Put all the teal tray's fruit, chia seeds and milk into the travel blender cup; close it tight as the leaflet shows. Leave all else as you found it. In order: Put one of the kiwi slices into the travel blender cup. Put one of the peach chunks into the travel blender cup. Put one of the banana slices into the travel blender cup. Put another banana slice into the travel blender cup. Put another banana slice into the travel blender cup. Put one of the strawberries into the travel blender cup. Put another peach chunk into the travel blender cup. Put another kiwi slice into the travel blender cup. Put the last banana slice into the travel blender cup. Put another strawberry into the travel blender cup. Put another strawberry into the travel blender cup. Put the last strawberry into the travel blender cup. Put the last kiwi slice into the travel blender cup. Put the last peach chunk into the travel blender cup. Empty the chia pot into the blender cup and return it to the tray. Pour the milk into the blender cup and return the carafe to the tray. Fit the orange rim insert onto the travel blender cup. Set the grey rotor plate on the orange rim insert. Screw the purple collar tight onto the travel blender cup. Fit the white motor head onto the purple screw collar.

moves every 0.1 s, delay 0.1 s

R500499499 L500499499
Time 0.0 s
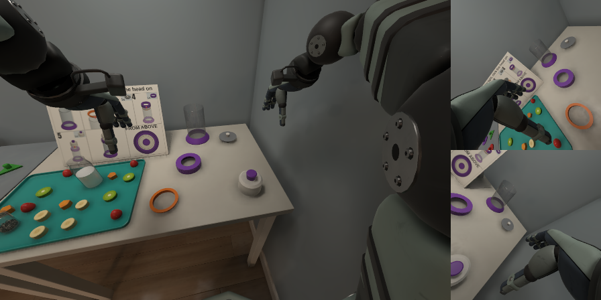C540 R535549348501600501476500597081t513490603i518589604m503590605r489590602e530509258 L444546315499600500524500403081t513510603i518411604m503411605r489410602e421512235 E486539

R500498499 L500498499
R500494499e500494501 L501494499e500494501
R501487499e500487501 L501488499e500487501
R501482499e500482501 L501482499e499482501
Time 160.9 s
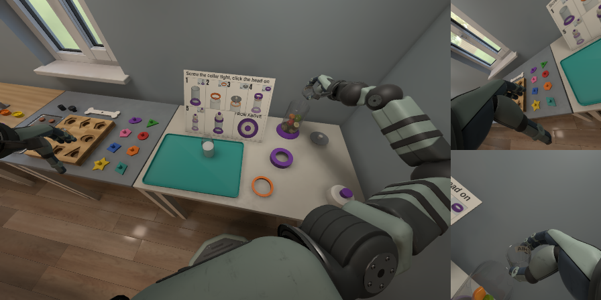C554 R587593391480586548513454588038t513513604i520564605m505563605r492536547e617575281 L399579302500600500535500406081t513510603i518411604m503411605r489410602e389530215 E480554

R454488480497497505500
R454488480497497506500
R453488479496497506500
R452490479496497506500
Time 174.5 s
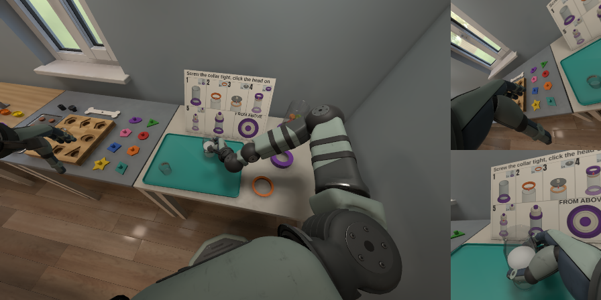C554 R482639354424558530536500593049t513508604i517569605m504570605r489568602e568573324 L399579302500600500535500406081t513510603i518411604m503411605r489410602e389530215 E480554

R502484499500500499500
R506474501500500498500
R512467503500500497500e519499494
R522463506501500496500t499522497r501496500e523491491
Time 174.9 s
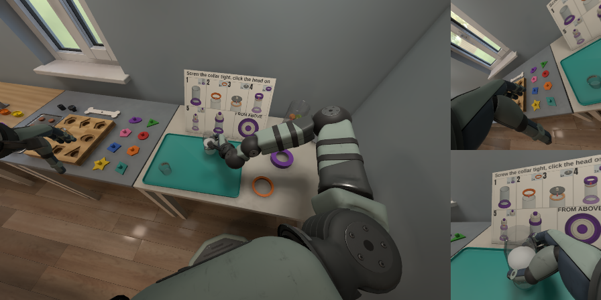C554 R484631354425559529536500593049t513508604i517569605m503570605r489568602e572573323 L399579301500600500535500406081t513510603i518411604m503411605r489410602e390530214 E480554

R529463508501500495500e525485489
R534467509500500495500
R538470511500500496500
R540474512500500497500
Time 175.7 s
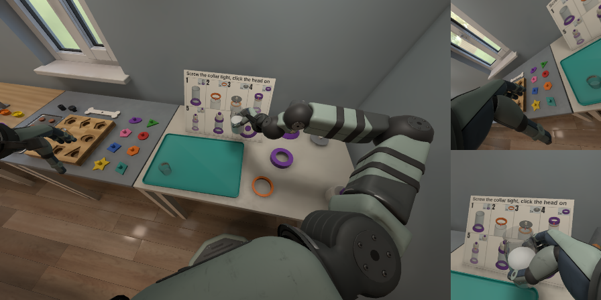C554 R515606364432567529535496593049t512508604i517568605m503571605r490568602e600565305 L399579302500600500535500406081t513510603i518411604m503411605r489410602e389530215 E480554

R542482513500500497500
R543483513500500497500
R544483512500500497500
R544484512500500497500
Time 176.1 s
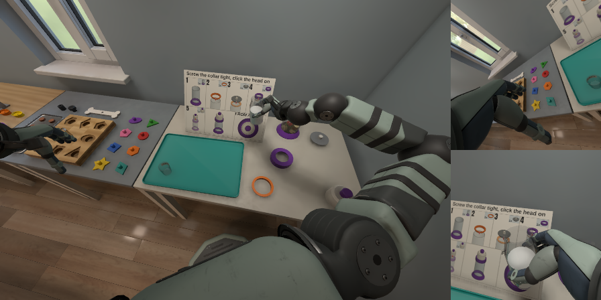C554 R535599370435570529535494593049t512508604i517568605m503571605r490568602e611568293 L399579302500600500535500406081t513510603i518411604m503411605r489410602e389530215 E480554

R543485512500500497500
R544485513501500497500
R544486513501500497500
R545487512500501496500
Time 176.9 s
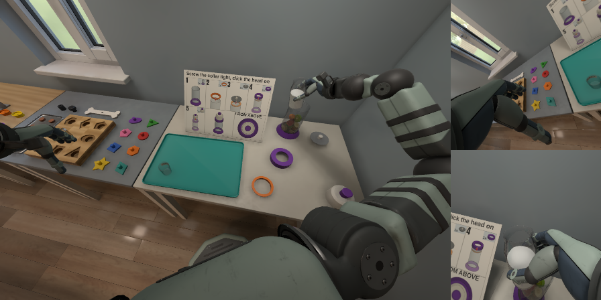C554 R575589382442576529534491594049t513508605i517569605m503570605r490568602e616572283 L399579302500600500535500406081t513510603i518411604m503411605r489410602e389530215 E480554

R545495511500500496500
R546497511500500496500
R545499511501500497500
R541502510501500497500
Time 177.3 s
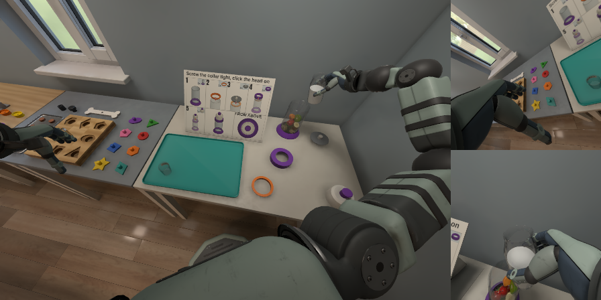C554 R595588388446579528533489594049t513508605i517569605m503570605r490568602e615570285 L399579302500600500535500406081t513510603i518411604m503411605r489410602e389530215 E480554

R534504508500500497500
R522507505500501496500
R513509502
R505505500500500498500
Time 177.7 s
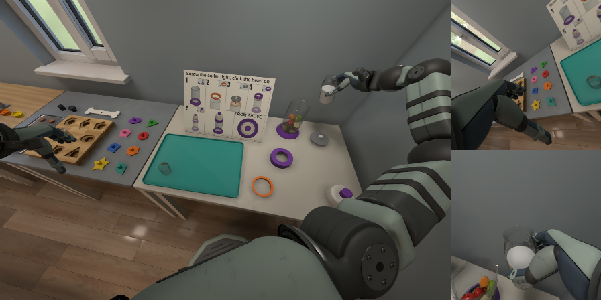C554 R608592392449581529533487594049t513508605i517569605m503570605r490568602e613567289 L399579302500600500535500406081t513510603i518411604m503411605r489410602e389530215 E480554

Rt500523496
hold
hold
R500498498
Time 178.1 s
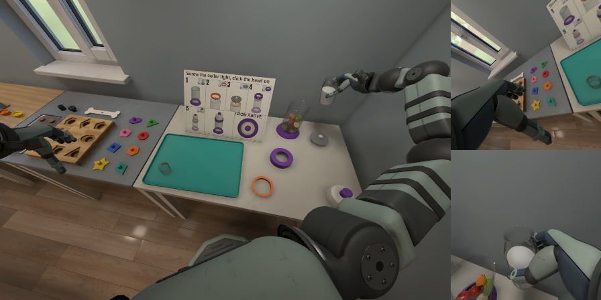C554 R609593392450582528532487594049t513508604i517569605m503570605r490568602e612567290 L399579302500600500535500406081t513510603i518411604m503411605r489410602e389530215 E480554

hold
R499500499500500495500
R498503499500500490500
R498508498500500486500
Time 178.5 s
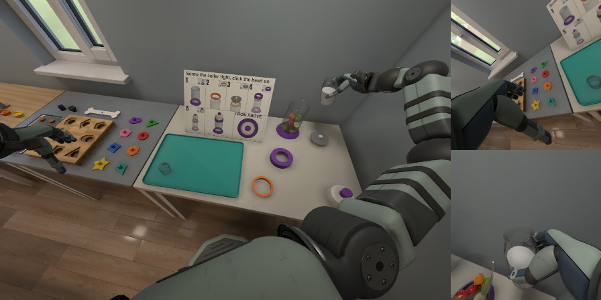C554 R609593392455585528532486594049t513508604i517569605m503570605r490568602e612567290 L399579302500600500535500406081t513510603i518411604m503411605r489410602e389530215 E480554

R499512498500500483500
R498513499501500481500
R497513499500500481500
R495511498500500481500
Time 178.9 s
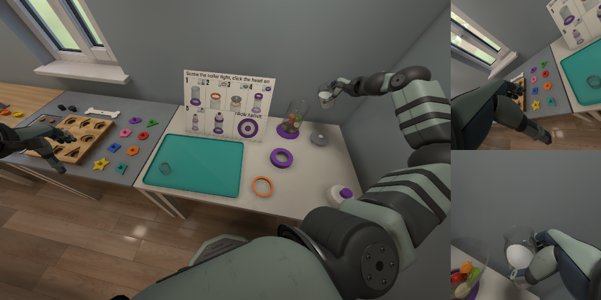C554 R610600392478593528527478594049t513508604i517569605m503570605r490568602e613569288 L399579302500600500535500406081t513510603i518411604m503411605r489410602e389530215 E480554

R494509498500500481500
R495508498500500481500
R495506499500500481500
R494502499500500481500
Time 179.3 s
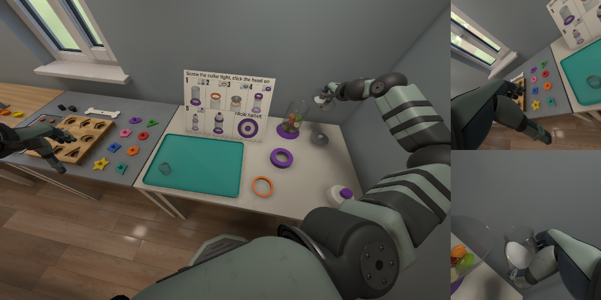C554 R609605392506596528519471594049t513508604i517569605m503570605r490568602e614570288 L399579302500600500535500406081t513510603i518411604m503411605r489410602e389530215 E480554

R493497499500500481500
R493495498500500481500
R493495498500500482500e496501507
R494495498500500484500
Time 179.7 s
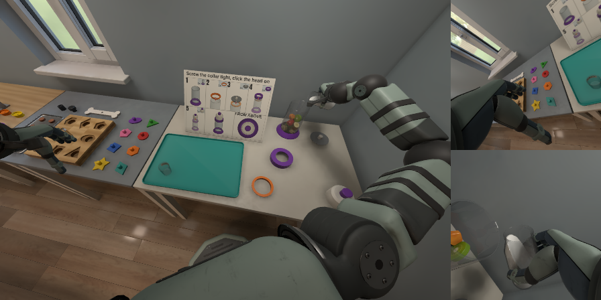C554 R607604392534590528510467594049t513508604i517569605m503570605r490568602e613569290 L399579302500600500535500406081t513510603i518411604m503411605r489410602e389530215 E480554

R495495498500500486500
R496493499500500489500t499523497
R496494498500500491500t501525496m500492499r500497500
R496495498500500491500
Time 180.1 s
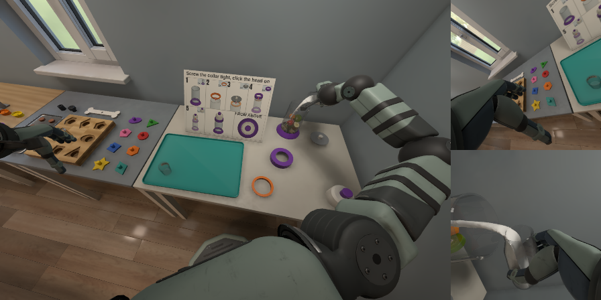C554 R606602392551582528503466594049t513508604i517569605m503570605r490568602e611569292 L399579302500600500535500406081t513510603i518411604m503411605r489410602e389530215 E480554

R496495499500500491500
R496496499500500492500
R496496498500500493500
R497496498500500493500
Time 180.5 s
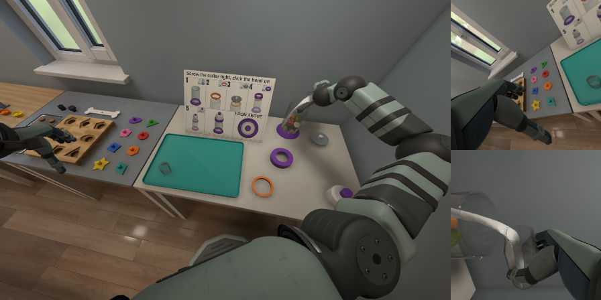C554 R605601392561574528499466594049t514508604i517569605m503570605r490568602e610568294 L399579302500600500535500406081t513510603i518411604m503411605r489410602e389530215 E480554

R497496499500500493500
R496497499500500493500
R496497498500500493500
R496496498500500493500
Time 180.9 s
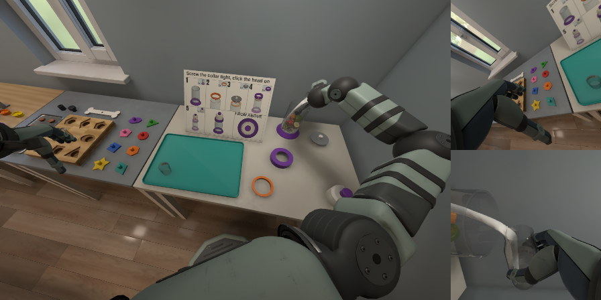C554 R604599392568568528495466594049t514508604i517569605m503570605r490568602e609568296 L399579302500600500535500406081t513510603i518411604m503411605r489410602e389530215 E480554

R497496499501500493500
R497496499501500493500
R497497498500500494500
R496497498500500494500
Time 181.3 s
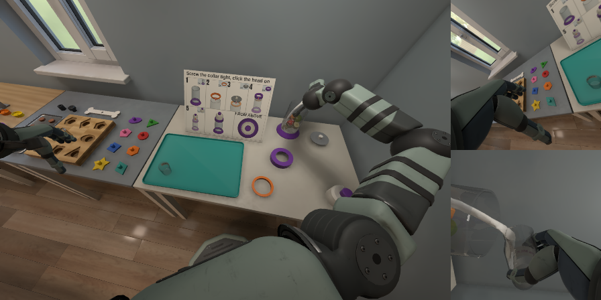C554 R603598392575560528492466594049t514508604i517569605m503570605r490568602e608567297 L399579302500600500535500406081t513510603i518411604m503411605r489410602e389530215 E480554

R496496499500501493500
R496496499500500492500
R496497499500500492500
R496497498500500492500
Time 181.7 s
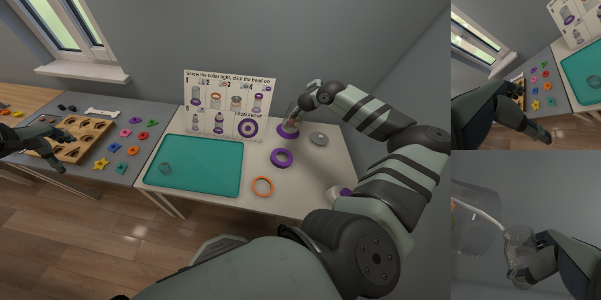C554 R602597392581551528488468594049t514508604i517569605m503570605r490568602e606567298 L399579302500600500535500406081t513510603i518411604m503411605r489410602e389530215 E480554

R496496498500500492500
R496496499500500492500
R495497499500500492500t499525496
R495497499500500491500
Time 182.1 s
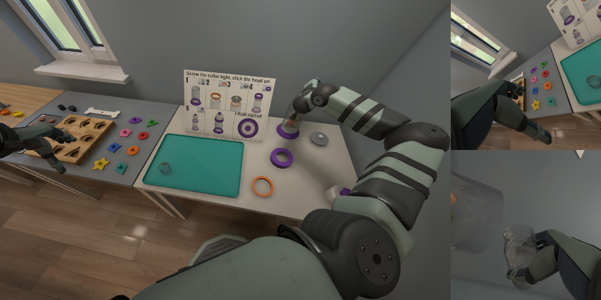C554 R600595392587541528484470594049t514508604i517569605m503570605r490568602e605566300 L399579302500600500535500406081t513510603i518411604m503411605r489410602e389530215 E480554

R495497499500500491500
R495497498500500492500
R496498498500500493500
R497498499500500495500
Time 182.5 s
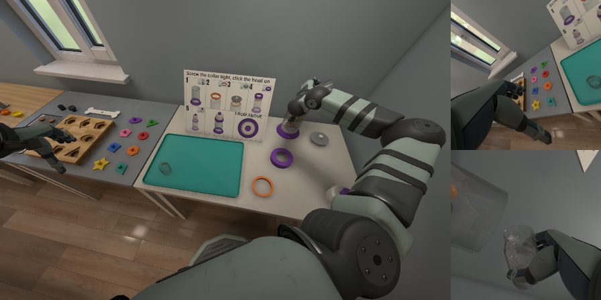C554 R598594392592529528480472594049t513508604i517569605m503570605r490568602e603565302 L399579302500600500535500406081t513510603i518411604m503411605r489410602e389530215 E480554

R498498499500500497500
R499499498500500498500
R499499498
R499498499500500499500
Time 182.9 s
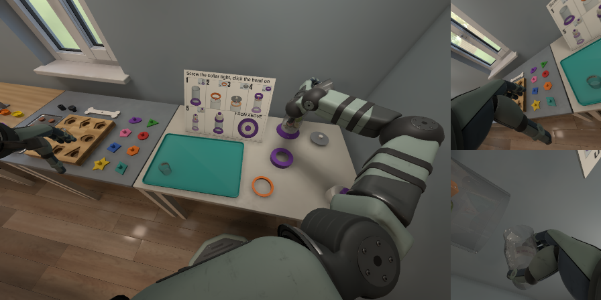C554 R597594392593525528479473594049t513508604i517569605m503570605r490568602e602564303 L399579302500600500535500406081t513510603i518411604m503411605r489410602e389530215 E480554

hold
hold
hold
hold
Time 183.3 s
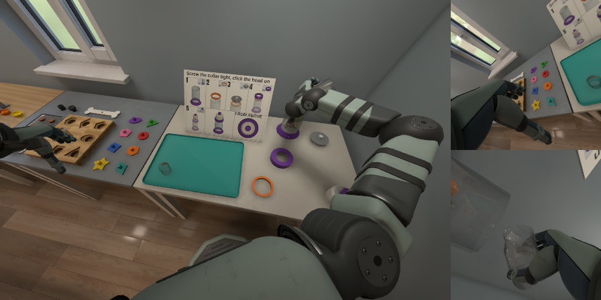C554 R597594392593524528479473594049t513508604i517569605m503570605r490568602e602564303 L399579302500600500535500406081t513510603i518411604m503411605r489410602e389530215 E480554

hold
R499499498
R498499498
R499498498
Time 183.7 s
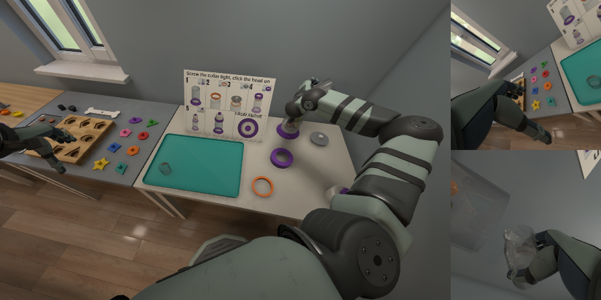C554 R597594392593524528479473594049t513508604i517569605m503570605r490568602e602564303 L399579302500600500535500406081t513510603i518411604m503411605r489410602e389530215 E480554

hold
hold
hold
hold
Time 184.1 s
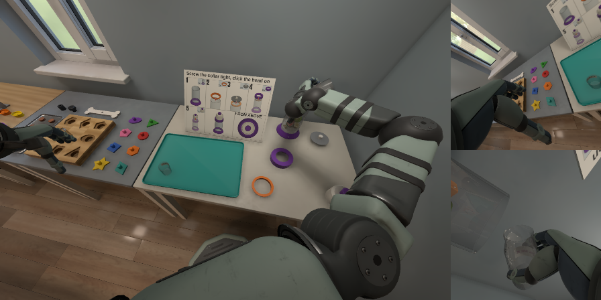C554 R597594392593524528479473594049t513508604i517569605m503570605r490568602e602564303 L399579302500600500535500406081t513510603i518411604m503411605r489410602e389530215 E480554

hold
hold
hold
hold
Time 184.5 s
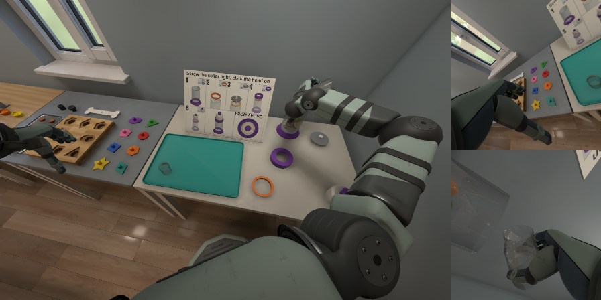C554 R597594392593524528479473594049t513508604i517569605m503570605r490568602e602564303 L399579302500600500535500406081t513510603i518411604m503411605r489410602e389530215 E480554

hold
hold
hold
hold
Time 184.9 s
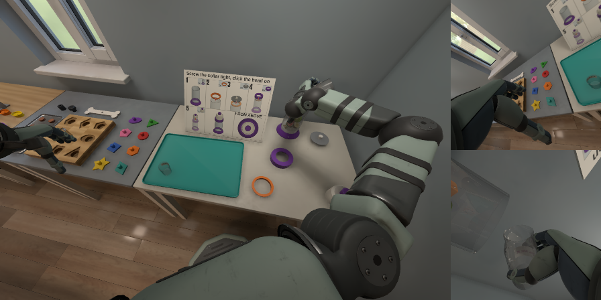C554 R597594392593524528479473594049t513508604i517569605m503570605r490568602e602564303 L399579302500600500535500406081t513510603i518411604m503411605r489410602e389530215 E480554

hold
hold
hold
hold
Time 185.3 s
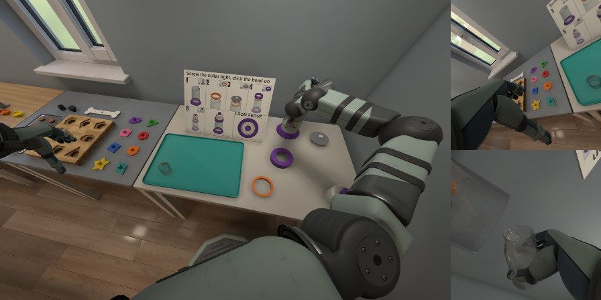C554 R597594392593524528479473594049t513508604i517569605m503570605r490568602e602564303 L399579302500600500535500406081t513510603i518411604m503411605r489410602e389530215 E480554

hold
hold
hold
hold
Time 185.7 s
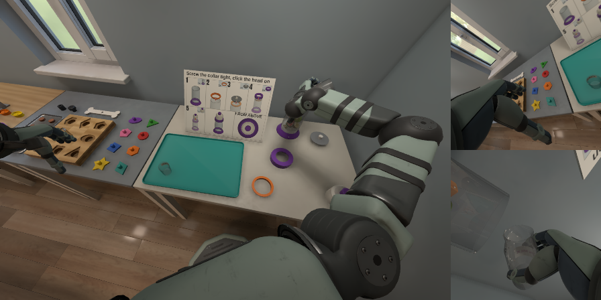C554 R597594392593524528479473594049t513508604i517569605m503570605r490568602e602564303 L399579302500600500535500406081t513510603i518411604m503411605r489410602e389530215 E480554

hold
hold
hold
hold
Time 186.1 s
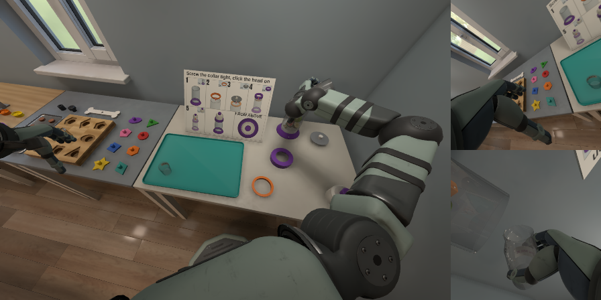C554 R597594392593524528479473594049t513508604i517569605m503570605r490568602e602564303 L399579302500600500535500406081t513510603i518411604m503411605r489410602e389530215 E480554

hold
hold
hold
hold
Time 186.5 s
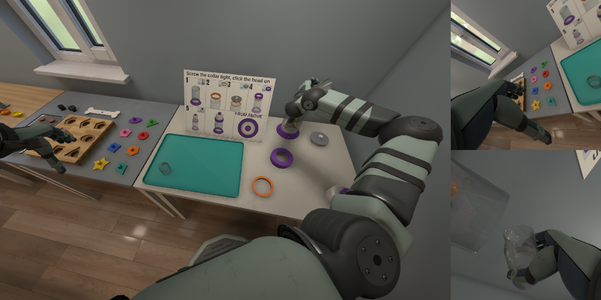C554 R597594392593524528479473594049t513508604i517569605m503570605r490568602e602564303 L399579302500600500535500406081t513510603i518411604m503411605r489410602e389530215 E480554

hold
hold
hold
hold
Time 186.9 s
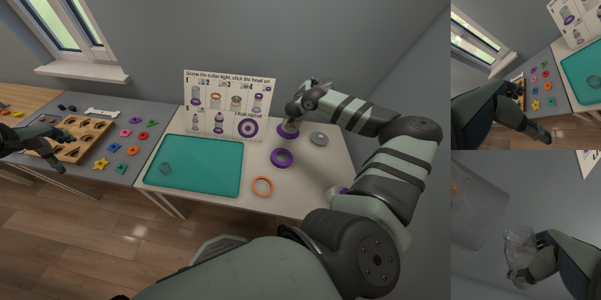C554 R597594392593524528479473594049t513508604i517569605m503570605r490568602e602564303 L399579302500600500535500406081t513510603i518411604m503411605r489410602e389530215 E480554

hold
hold
hold
hold
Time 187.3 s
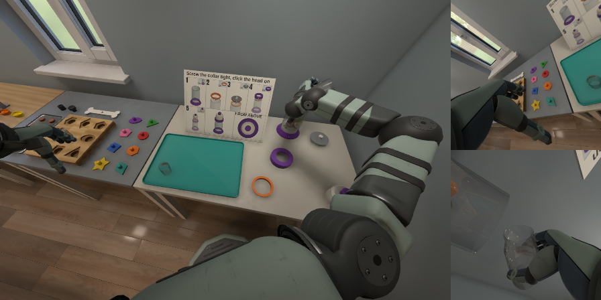C554 R597594392593524528479473594049t513508604i517569605m503570605r490568602e602564303 L399579302500600500535500406081t513510603i518411604m503411605r489410602e389530215 E480554

hold
hold
hold
hold
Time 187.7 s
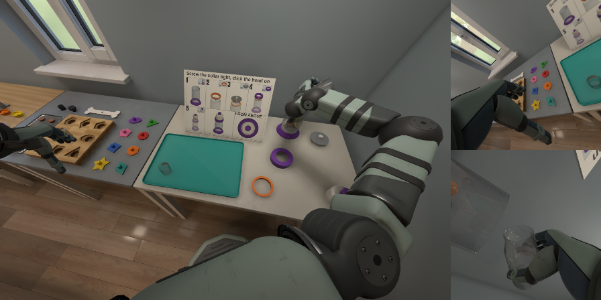C554 R597594392593524528479473594049t513508604i517569605m503570605r490568602e602564303 L399579302500600500535500406081t513510603i518411604m503411605r489410602e389530215 E480554

hold
hold
hold
hold
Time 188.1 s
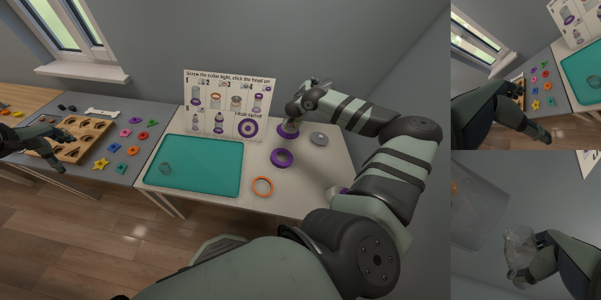C554 R597594392593524528479473594049t513508604i517569605m503570605r490568602e602564303 L399579302500600500535500406081t513510603i518411604m503411605r489410602e389530215 E480554

hold
hold
hold
hold
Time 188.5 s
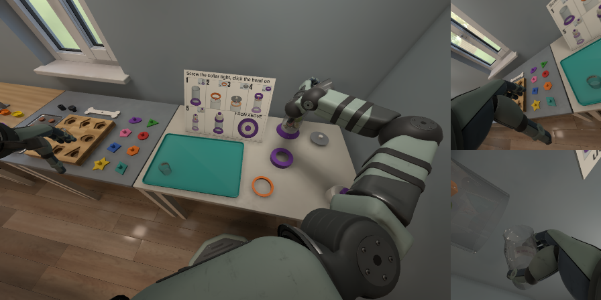C554 R597594392593524528479473594049t513508604i517569605m503570605r490568602e602564303 L399579302500600500535500406081t513510603i518411604m503411605r489410602e389530215 E480554

hold
hold
hold
hold
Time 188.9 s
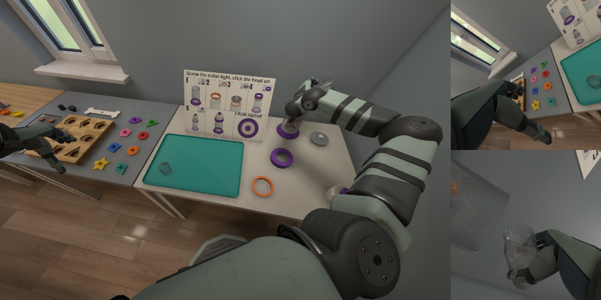C554 R597594392593524528479473594049t513508604i517569605m503570605r490568602e602564303 L399579302500600500535500406081t513510603i518411604m503411605r489410602e389530215 E480554

hold
hold
hold
hold
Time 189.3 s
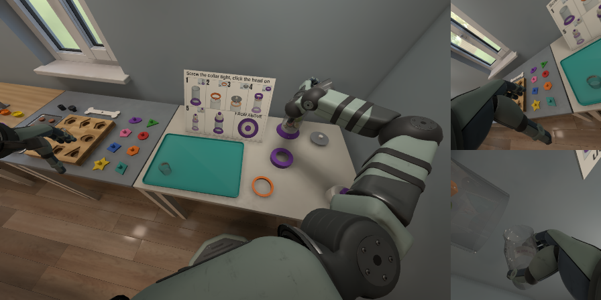C554 R597594392593524528479473594049t513508604i517569605m503570605r490568602e602564303 L399579302500600500535500406081t513510603i518411604m503411605r489410602e389530215 E480554

Rt501525496
hold
hold
hold
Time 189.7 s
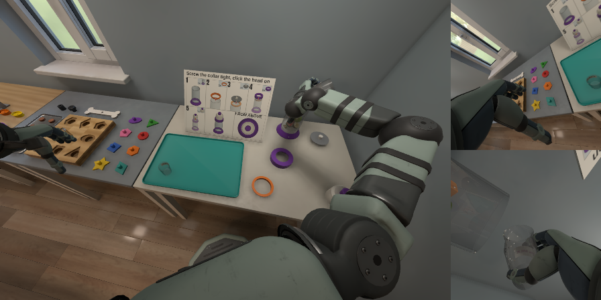C554 R597594392593524528479473594049t513508604i517569605m503570605r490568602e602564303 L399579302500600500535500406081t513510603i518411604m503411605r489410602e389530215 E480554

hold
hold
hold
hold
